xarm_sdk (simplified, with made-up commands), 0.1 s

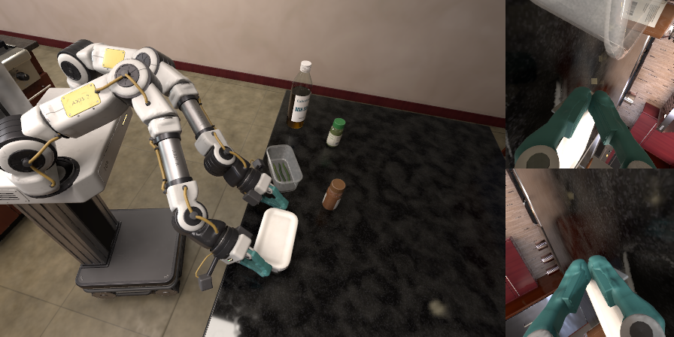R 574 -415 42, 78 -39 -49, -44 21 -87, 0. L 632 -252 41, 79 -36 -49, 45 -21 87, 0. Camera 518 -625 617, 6 65 -76, 100 -5 3
right.set_servo_cartesian([573.5, -414.6, 41.6, -119.3, -0.5, -116.0])
right.set_gripper_position(0)
left.set_servo_cartesian([632.3, -252.2, 41.0, 119.5, -0.2, 65.4])
left.set_gripper_position(0)

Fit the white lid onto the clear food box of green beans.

right.set_servo_cartesian([588.7, -371.0, 79.2, -117.9, -0.5, -110.5])
left.set_servo_cartesian([627.7, -217.2, 76.7, 117.9, 0.9, 69.4])
